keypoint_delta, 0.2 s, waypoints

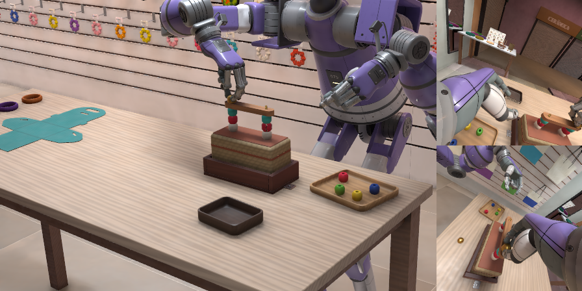R 6 529 1697, 0 100 0, 63 1 -77, 14, tips 15 33 124, 24 62 125, 6 62 125, -10 41 61. L 219 509 1557, -78 57 25, 30 0 95, 22, tips 15 -21 125, 15 -73 125, 6 -44 74, -10 -40 66. Base. Camera 736, -2 36 93, 100 5 0

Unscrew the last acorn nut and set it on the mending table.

R500501500499500491503499508t500501500i500500500m500500500r500500500 L500501499502499505499499497t500500500i500500500m500500499r500500500 B500500500
